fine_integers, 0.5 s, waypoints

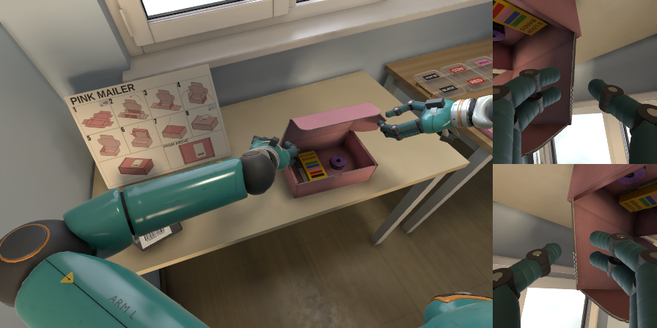R 599 -166 178, 66 47 -58, -69 70 -20, 28, tips 0 -22 146, 12 22 146, -12 22 146. L 576 143 179, 73 -36 -58, 55 81 19, 27, tips 0 22 145, 12 -22 146, -12 -22 147. Base. Camera 156 255 657, 62 -4 -78, -16 -98 -8
59905,-16578,17790,-9373,19941,2076,2754,0,-2231,14558,1151,2249,14624,-1151,2217,14623,57615,14317,17887,7509,20551,-1241,2698,0,2208,14550,1152,-2230,14634,-1152,-2171,14679,0,0,0

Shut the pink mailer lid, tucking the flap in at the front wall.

61478,-15398,16182,-9347,19829,2014,1156,0,-1278,14556,1152,1504,14623,-1151,1472,14623,59470,13354,16282,7499,20467,-1198,1001,0,1256,14548,1152,-1481,14633,-1151,-1192,14681,6,0,1
